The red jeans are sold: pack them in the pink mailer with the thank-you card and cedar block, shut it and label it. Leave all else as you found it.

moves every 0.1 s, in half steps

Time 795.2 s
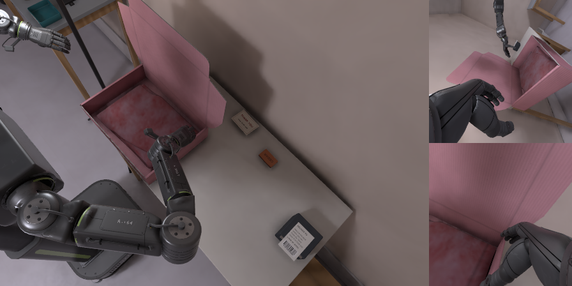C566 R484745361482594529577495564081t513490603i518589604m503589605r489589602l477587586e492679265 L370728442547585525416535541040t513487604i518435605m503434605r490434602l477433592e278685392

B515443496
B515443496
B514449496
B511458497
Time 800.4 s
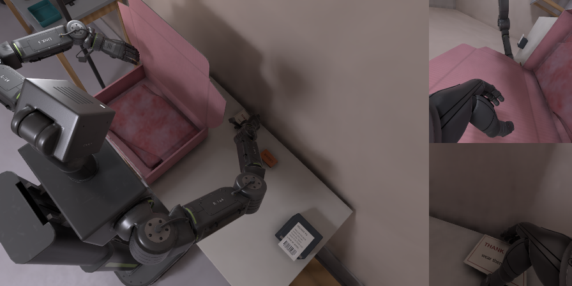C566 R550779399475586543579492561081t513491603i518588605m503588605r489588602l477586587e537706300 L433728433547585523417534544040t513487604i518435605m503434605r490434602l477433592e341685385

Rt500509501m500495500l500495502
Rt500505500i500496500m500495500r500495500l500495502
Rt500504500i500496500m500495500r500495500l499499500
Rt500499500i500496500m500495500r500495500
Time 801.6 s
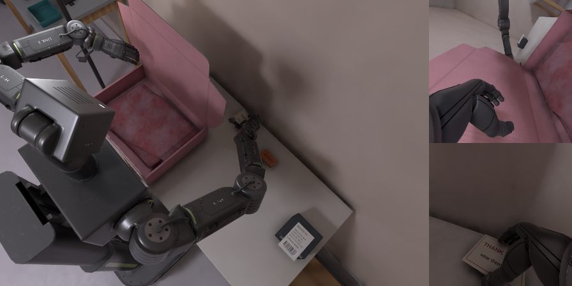C566 R550779399475587543579492561067t513497604i517571605m503582605r489581602l477578591e537706300 L433728433547585523417534544040t513487604i518435605m503434605r490434602l477433592e341685385

Ri501496500
Ri501495500
Ri500495500
Ri500495500
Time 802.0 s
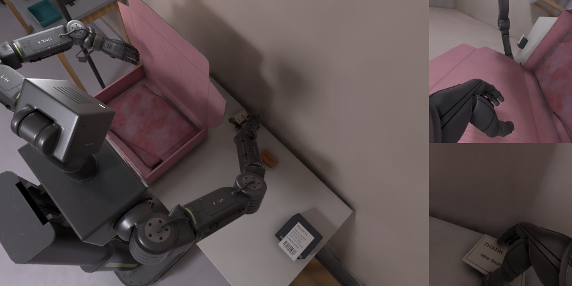C566 R550779399475587543579492561065t513497604i518566605m503582605r489581602l477578590e537706300 L433728433547585523417534544040t513487604i518435605m503434605r490434602l477433592e341685385

Ri500495500
Ri500495500
Ri500494500
Ri500494500
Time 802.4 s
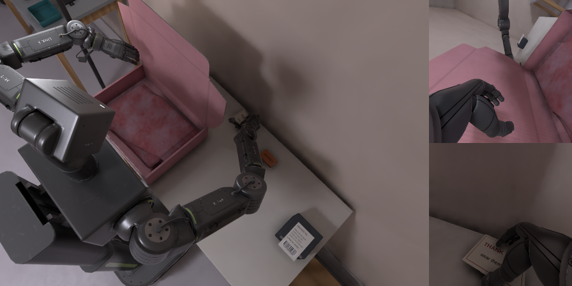C566 R550779399475587543579492561061t513497604i518559606m503582605r489581602l477579590e537706300 L433728433547585523417534544040t513487604i518435605m503434605r490434602l477433592e341685385

Ri500494500
Ri500494500
Ri500494500
Ri500493499
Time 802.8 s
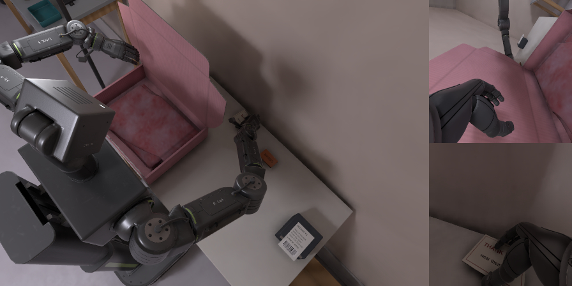C566 R550779399475586543579492561058t513497604i518553606m503582605r489581602l477579590e537706300 L433728433547585523417534544040t513487604i518435605m503434605r490434602l477433592e341685385

Ri500493499
Ri500493499
hold
Ri499495500
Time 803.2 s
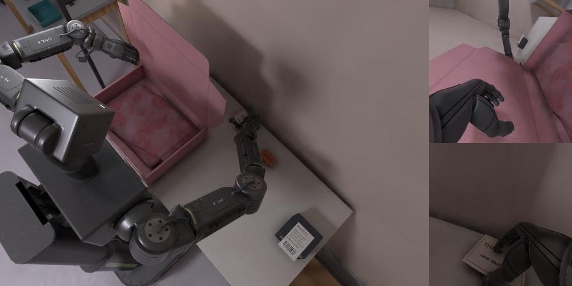C566 R550779399475586543579492561055t513497604i518547605m503582605r489581602l477579590e537706300 L433728433547585523417534544040t513487604i518435605m503434605r490434602l477433592e341685385

Ri499495500
Rt500505501i499499499m500499500l500499500
Rt500508501i500498498m500498500r500499500
Rl500499500
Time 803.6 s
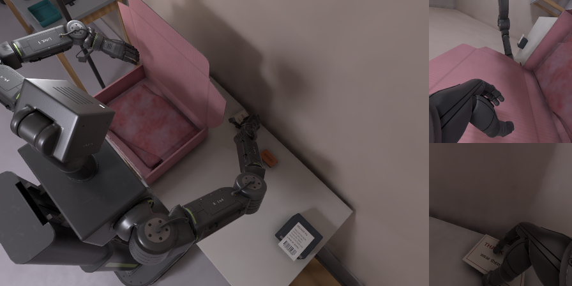C566 R550779398475586543579492561051t513499605i518543604m503581605r489581602l477577591e537706300 L433728433547585523417534544040t513487604i518435605m503434605r490434602l477433592e341685385

Rt500508500m500498500
Rt499507500l499499500
Rr500499500
Rm500497500
hold
R498486496501498502500t497505500r500499500
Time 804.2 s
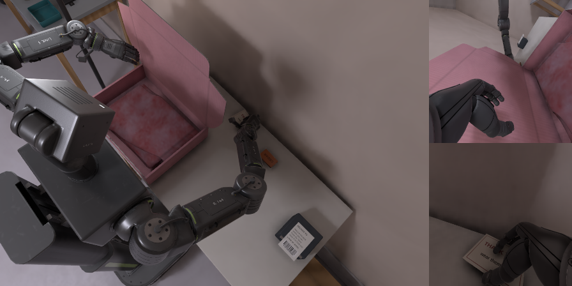C566 R550779398475587543578492561049t514500604i518543604m503581605r489581602l478577591e537706300 L433728433547585523417534544040t513487604i518435605m503434605r490434602l477433592e341685385

R498462492501496502500m500498500
R495440476502490499500t497506500i500498500m500497500r500498500l500499500
R489432454502482499500t501505500i500497500m500497500r500499500
R482434431500472500500t501505500i500496500m500497500r500499500
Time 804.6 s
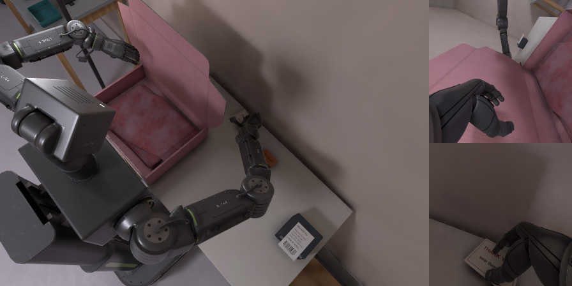C566 R550772396473586542576492565041t512506604i518542604m503578605r489579602l478573592e542701295 L433728433547585523417534544040t513487604i518435605m503434605r490434602l477433592e341685385

R481448429501472502500t501504500i500500501m500496500r500495500l499498500
R487470451501480502500t500505500m500495500l499498499
Rt500505500m500495500r500495500l499499499
R496496493t500505500m500495500r500495500
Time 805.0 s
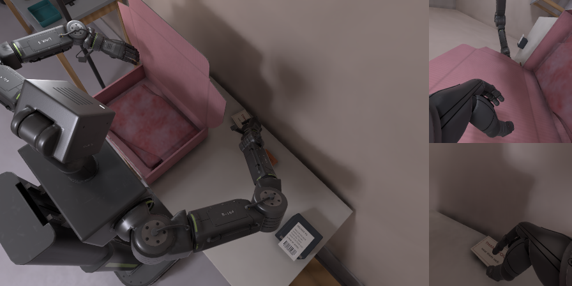C566 R547765387468586539567492574033t512512604i518541605m503572605r489574602l478570592e547694286 L433728433547585523417534544040t513487604i518435605m503434605r490434602l477433592e341685385

Rt500505500m500495500r500495500l499498499
Rt500505500m500495500r500495500l500495500
Rt500504500m500495500r500495500l500495500
Rt500504500m500495500r500495500l500494500
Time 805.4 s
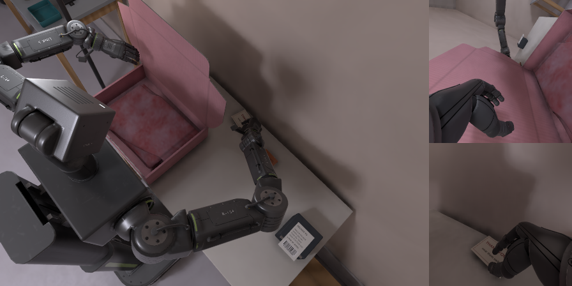C566 R547765387467586539567492574024t513517604i518541605m503566605r489568602l477566592e547694286 L433728433547585523417534544040t513487604i518435605m503434605r490434602l477433592e341685385

Rt500504500m500495500r500495500l500495500
Rt500504500m500495500r500495500l500495500
Rt500504500m500495500r500495500l500495500
Rt500504500m500495500r500495500l500495500
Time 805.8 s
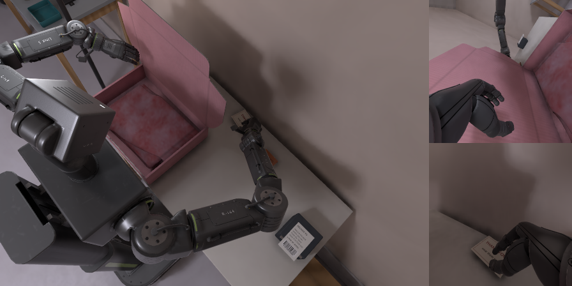C566 R547765387467586539567492574017t513521604i518541605m503561605r489563602l477560592e547694286 L433728433547585523417534544040t513487604i518435605m503434605r490434602l477433592e341685385

Rt500504500m500495500r500495500l500495500
Rt500504500m500495500r500495500l500495500
Rt500505500m500495500r500495500l500495500
Rt500505500m500495500r500495500l500495500
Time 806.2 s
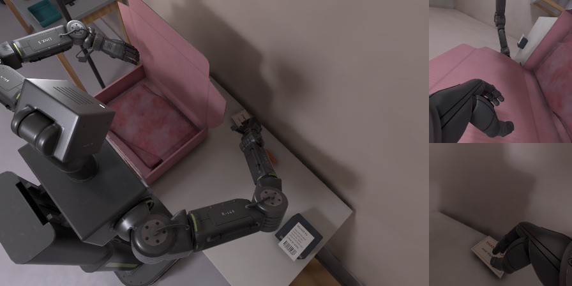C566 R547765387467586539567492574010t513526605i518541605m503555605r489557602l477554592e547694286 L433728433547585523417534544040t513487604i518435605m503434605r490434602l477433592e341685385

Rt500505500m500495500r500495500l500495500
Rt500505500m500495500r500495500l500495500
Rt500505500m500495500r500495500l500495500
R500500500500502500500t500496500i500508500m500502500r500501500l500505500
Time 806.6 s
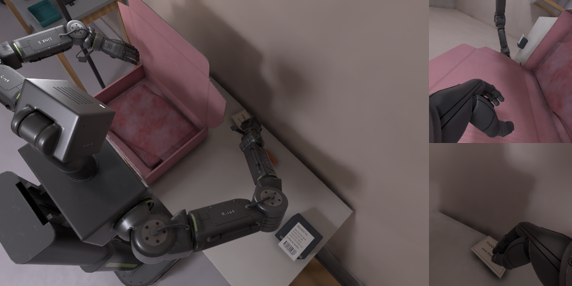C566 R547765387467586539567492574000t513532605i518542605m503548605r489550602l477547592e547694286 L433728433547585523417534544040t513487604i518435605m503434605r490434602l477433592e341685385

R500502504497504499500i500511501l500506500
R501504511496508497500t500498500i500506500m500502500r500501500l500504500
R503504514494510496500t500495500i500507500m500505500r500504500l500506500
R504506516493510495500t500497500i500503500m500503500r500502500l500503500
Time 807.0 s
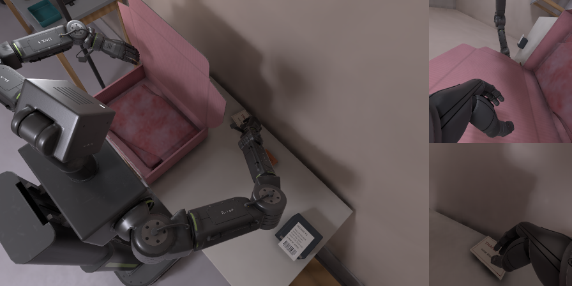C566 R547766388470587538569493572010t513528605i518551605m503551605r489552602l477553592e547694288 L433728433547585523417534544040t513487604i518435605m503434605r490434602l477433592e341685385

R503504519493510495500t500492500i500508500m500508500r500508500l500508500
R504506518493512495500t500498500i500502500m500502500r500502500l500501500
R504504516493512495500t500494500i500506500m500506500r500506500l500506500
R504506516493512495500t500498500i500502500m500502500r500502500l500502500
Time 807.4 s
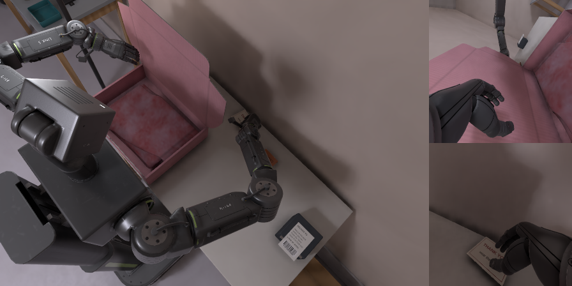C566 R548767391474589536573494568021t513523605i518556605m503556605r489557602l477558592e545695293 L433728433547585523417534544040t513487604i518435605m503434605r490434602l477433592e341685385

R502506517493510495500t500492500i500507500m500507500r500507500l500507500
R502506517494510496500t500498500i500502500m500501500r500502500l500502500
R504506516494510496500t500493500i500506500m500506500r500506500l500506500
R504506516494512496500t500498500i500502500m500502500r500501500l500502500
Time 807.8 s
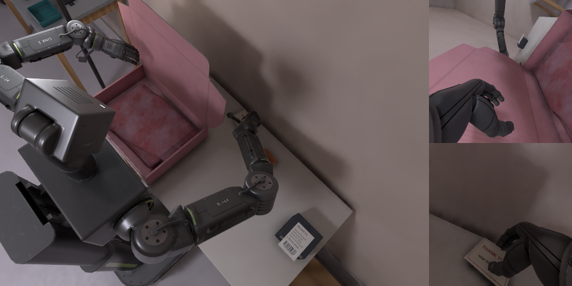C566 R549768395479592534577495563032t513517605i518562606m503562605r489563602l477564592e543695298 L433728433547585523417534544040t513487604i518435605m503434605r490434602l477433592e341685385

R504506516493512495500t500493500i500507500m500507500r500507500l500506500
R502510517495510494500t500498500i500502500m500501500r500502500l499501500
R502520513496508496500t500493500i500506500m500506500r500506500l499506500
R502530508496506497500t500490500i500510500m500510500r500510500l500507499
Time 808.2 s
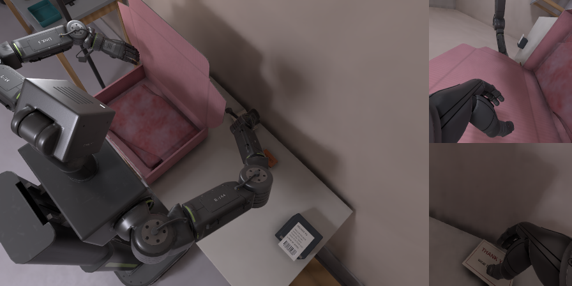C566 R549770398483593532581495559043t512512605i518567606m503567605r489567602l477569592e540696303 L433728433547585523417534544040t513487604i518435605m503434605r490434602l477433592e341685385

R502538504t500485500i500515500m500515500r500515500l500511498
R500540500t500483499i500516499m500517500r500516500l500512496
R501540497t500486499i500512499m500514500r500513500l500510496e480524514
R499536498i500507499l500508496e482520513
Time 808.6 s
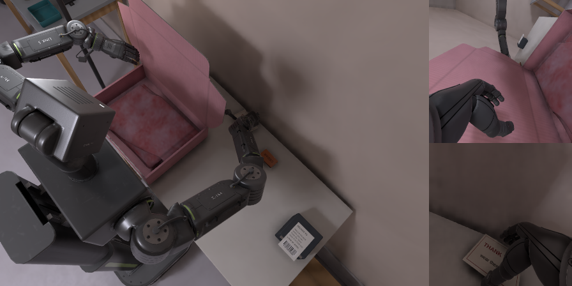C566 R550776399484594531582495558076t512495605i518584605m503584606r489584603l477582589e536701305 L433728433547585523417534544040t513487604i518435605m503434605r490434602l477433592e341685385

hold
R498510496
hold
hold
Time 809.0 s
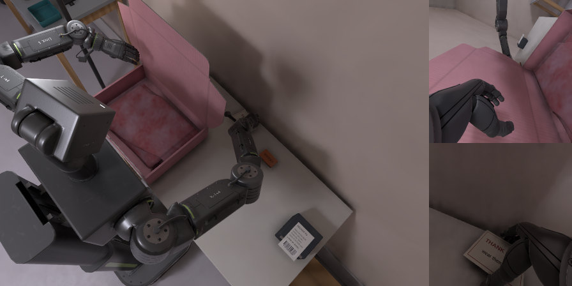C566 R550780399484594531582495558081t512490603i518589604m503589606r489589603l477588586e535702306 L433728433547585523417534544040t513487604i518435605m503434605r490434602l477433592e341685385

hold
Rt500503501i500499500m500499499l500499500
Rt500510502i500495501m500495500r500496500l500497502
Ri500495501
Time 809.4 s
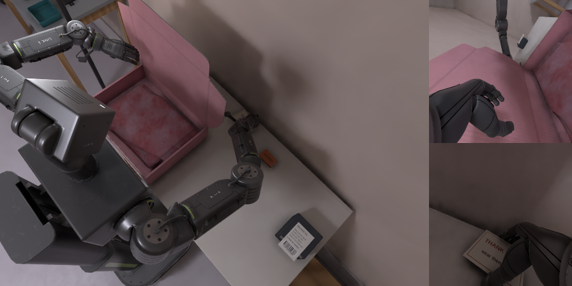C566 R550780399484594531582495557077t512496604i518583606m503587605r489587603l477586587e535702306 L433728433547585523417534544040t513487604i518435605m503434605r490434602l477433592e341685385

Ri500498500m500495500r500496500
Rt500499500i500505499m500496500r500496499l500497501
Rm500496500l500496502
Rm500495500r500496500l500498501
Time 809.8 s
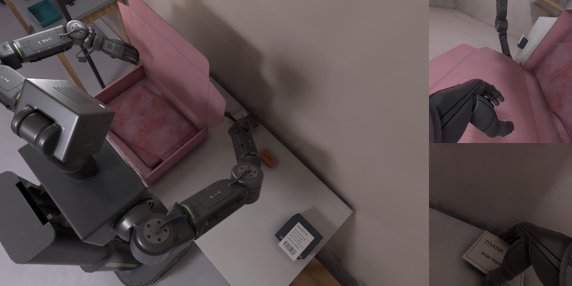C566 R550780399484594531582495557075t513496605i518584606m503582605r489582602l477582589e535702306 L433728433547585523417534544040t513487604i518435605m503434605r490434602l477433592e341685385

Rm500495500r500494500l500499501
Rm500495500l500498501
Rt500505501i499500500m500501500r500499500
Rt500508501i500499500m500501500l500498501
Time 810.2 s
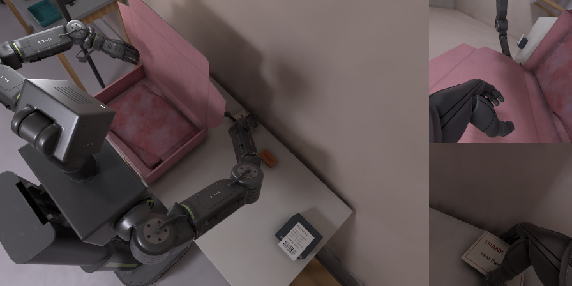C566 R550780399484594531582495558074t513496605i517585606m503580605r489578602l477580590e535702306 L433728433547585523417534544040t513487604i518435605m503434605r490434602l477433592e341685385

hold
Rt500505501i500499500m500498500r500499500
Rm500496500l500499500
Rt499504500
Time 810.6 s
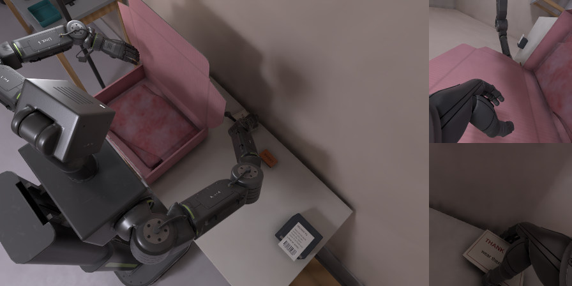C566 R550780399484594531582495558072t513498605i518584606m503581605r489579602l477579590e535702306 L433728433547585523417534544040t513487604i518435605m503434605r490434602l477433592e341685385

Rr500498500
Rr500497500
R501492497i500498501m500497500l500499501
R500468496500498500500t499505501m501496500l500498501
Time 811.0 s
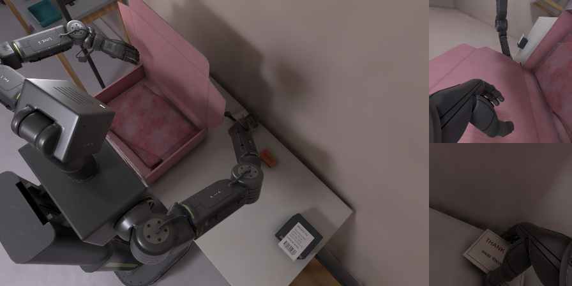C566 R550780399484594531582495558071t513498605i517584606m503579605r489578602l477579590e535702306 L433728433547585523417534544040t513487604i518435605m503434605r490434602l477433592e341685385

R499446489500494500500
R497438479500484500500t499506501r501498500
R497442466500474500500m500498500l499500500
R497450457500466500500e540446454
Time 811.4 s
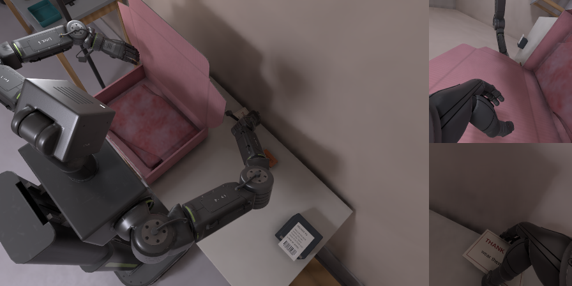C566 R549770395482594529576495565070t513498605i517583606m504578605r490577602l477578590e541696301 L433728433547585523417534544040t513487604i518435605m503434605r490434602l477433592e341685385

R496456451500462500500e536442455
R496462446501458502500e531436460
R494466443501454502500l501499500e526428467
R493468441501452502500e518416482
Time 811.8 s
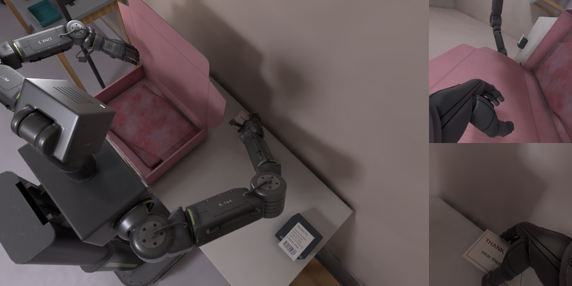C566 R548764387475594524557494582070t513498605i517583606m503578605r490577602l477578590e546686294 L433728433547585523417534544040t513487604i518435605m503434605r490434602l477433592e341685385

R493468441500454500500
R495470445500458500500
R498472450500462500500e487408524
R498472452500462500500e492432511
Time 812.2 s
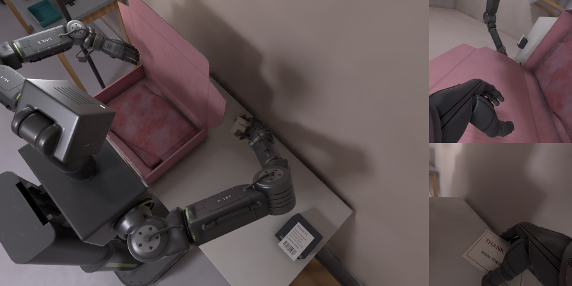C566 R547760379471594519539494592070t513498605i517583606m503578605r490577602l477578590e547671293 L433728433547585523417534544040t513487604i518435605m503434605r490434602l477433592e341685385

R497472448498458501500e499454489
R493472441496454502500e506470472
R493472436496452502500e509478464
R489470436498452501500e509480464
